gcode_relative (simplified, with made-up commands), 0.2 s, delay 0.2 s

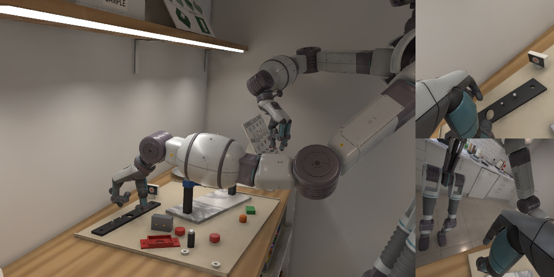R 476 -17 1032, 0 0 -100, -69 72 0, 17, tips 22 32 153, 23 84 154, 9 54 92. L 871 414 858, 0 0 -100, -99 17 0, 31, tips 24 -23 134, 24 -94 136, 8 -55 93. Base. Camera 303 1468 1327, 28 -94 -19, -95 -30 5

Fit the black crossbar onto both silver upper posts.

T1 G91 G1 X0.0 Y0.0 Z0.0 A0.0 B0.0 C0.0 S16.8
T2 G91 G1 X-0.1 Y0.1 Z-11.3 A0.0 B0.0 C0.0 S30.8
